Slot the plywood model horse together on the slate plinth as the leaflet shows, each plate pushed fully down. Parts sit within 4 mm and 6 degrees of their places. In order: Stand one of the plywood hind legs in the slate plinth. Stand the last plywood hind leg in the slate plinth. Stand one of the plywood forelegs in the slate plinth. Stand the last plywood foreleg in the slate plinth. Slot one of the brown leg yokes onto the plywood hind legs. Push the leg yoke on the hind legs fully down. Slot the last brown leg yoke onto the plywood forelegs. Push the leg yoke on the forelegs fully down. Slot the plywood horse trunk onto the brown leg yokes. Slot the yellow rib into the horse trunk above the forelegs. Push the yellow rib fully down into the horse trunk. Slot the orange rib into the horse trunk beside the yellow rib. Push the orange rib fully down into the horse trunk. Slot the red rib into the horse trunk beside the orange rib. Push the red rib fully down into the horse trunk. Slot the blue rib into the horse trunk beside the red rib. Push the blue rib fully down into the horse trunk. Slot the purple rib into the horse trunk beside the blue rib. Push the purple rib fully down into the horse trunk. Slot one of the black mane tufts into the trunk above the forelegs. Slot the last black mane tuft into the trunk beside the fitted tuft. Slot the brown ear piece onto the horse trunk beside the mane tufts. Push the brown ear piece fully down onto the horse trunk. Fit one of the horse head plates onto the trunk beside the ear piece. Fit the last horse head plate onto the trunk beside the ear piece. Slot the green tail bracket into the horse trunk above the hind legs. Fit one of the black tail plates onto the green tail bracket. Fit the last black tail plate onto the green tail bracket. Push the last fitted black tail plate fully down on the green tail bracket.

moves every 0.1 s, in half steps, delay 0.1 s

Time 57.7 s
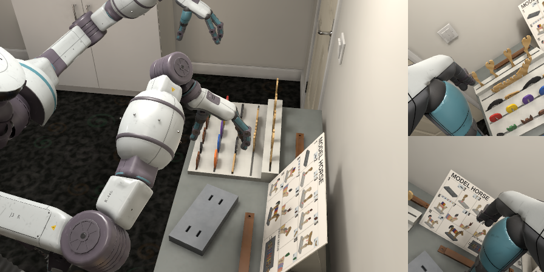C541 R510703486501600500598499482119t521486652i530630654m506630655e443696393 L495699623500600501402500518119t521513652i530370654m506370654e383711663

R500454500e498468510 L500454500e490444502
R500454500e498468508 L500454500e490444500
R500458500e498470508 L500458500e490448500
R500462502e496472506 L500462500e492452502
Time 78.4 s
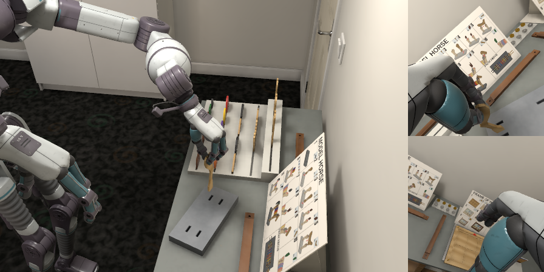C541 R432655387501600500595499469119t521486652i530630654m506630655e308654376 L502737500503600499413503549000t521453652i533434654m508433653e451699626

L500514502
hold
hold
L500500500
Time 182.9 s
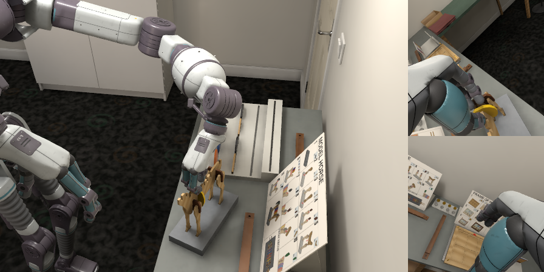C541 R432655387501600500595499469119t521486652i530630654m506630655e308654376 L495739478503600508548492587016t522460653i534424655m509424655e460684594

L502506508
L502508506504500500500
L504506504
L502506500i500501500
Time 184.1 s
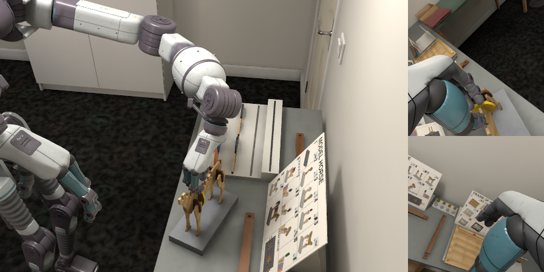C541 R432655387501600500595499469119t521486652i530630654m506630655e308654376 L496739479505599512548487587016t522460653i533424654m509425654e460682593

L480444509500496500500i500501500
L453428524498480498500
L423438541496462498500e500480606
L410456557496452498500m500501500e493486624
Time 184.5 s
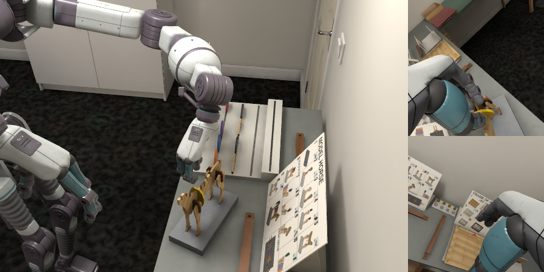C541 R433655387501600500595499469119t521486652i530630654m506630655e308654377 L489729482505599512540487591016t522460653i533424654m509424655e461679599

L412472561494450498500e486490621
L422492563494450500500
L432504565494450500500
L446508568496450500500
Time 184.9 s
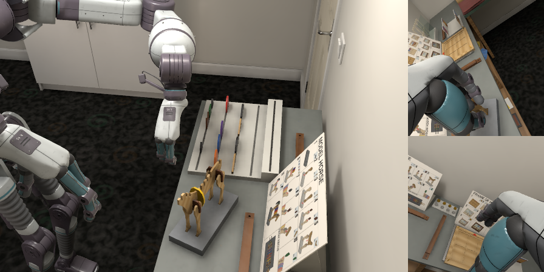C541 R432655387501600500595499469119t521486652i530630654m506630655e308654377 L472724494503600509505490599015t522460653i533425654m509425655e459676623

L459514574496450498500
L475522577496450498500
L489530578496450498500
L509532576496450500500
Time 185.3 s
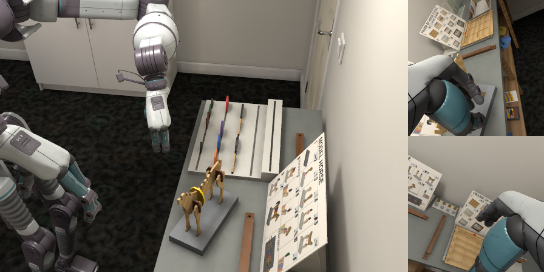C541 R432655387501600500595499469119t521486652i530630654m506630655e308654376 L465727509502600507470494595015t522460653i533425654m509425655e452678642

L523536571496452498500
L536536565496452498500e466512553
L546536562496450498500e470510543
L554534558498450496500
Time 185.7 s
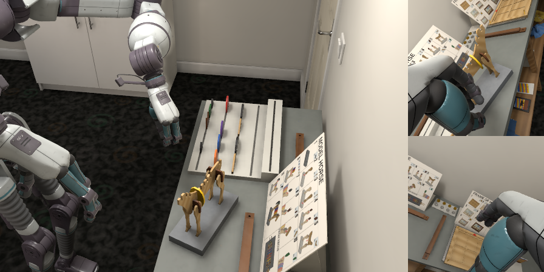C541 R432655387501600500595499469119t521486652i530630654m506630655e308654377 L470735523501600504439498579015t522460653i533425654m509425655e444682656

R500500500 L558536556498450496500
L566536552498450496500
L574538549496450496500
L582542549496450496500
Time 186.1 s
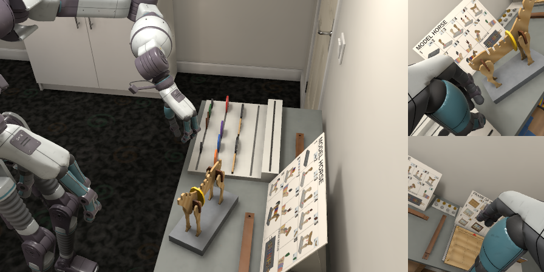C541 R432654387501600500595499469119t521486652i530630654m506630655e308654377 L482741534502600501415501553015t522460653i533425654m509425655e439685662

L588544549498450496500e496518496
L594550549498456498500
L592554545498464498500
L569558533500478498500
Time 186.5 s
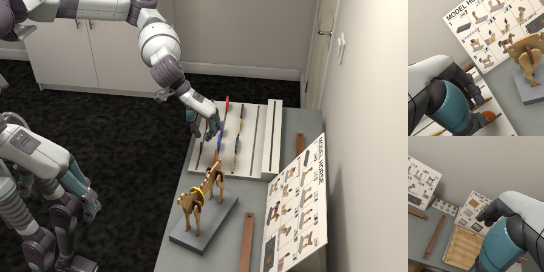C541 R432654387501600500595499469119t521486652i530630654m506630655e308654377 L500750544502600499403503523015t522460653i533425654m509425655e438689662

L541550517
L516530505
hold
hold
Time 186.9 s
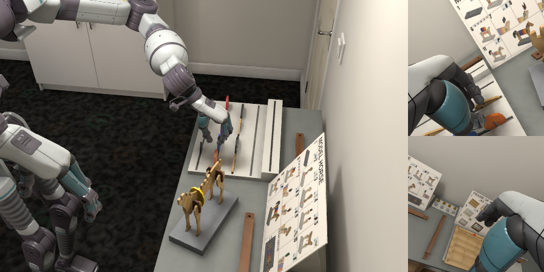C541 R432655387501600500595499469119t521486652i530630654m506630655e308654377 L508759548503600500401503517015t522460653i533425654m509425655e437693660

hold
hold
hold
L504516498
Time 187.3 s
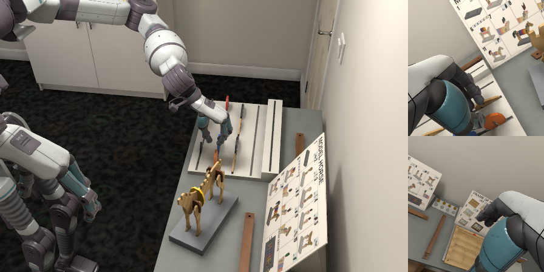C541 R432655387501600500595499469119t521486652i530630654m506630655e308654377 L507759548504600500401504517015t522460653i533425654m509425655e437693660

L506534498
L504548500e498514494
L504548500e498514494
L502544498e496514494
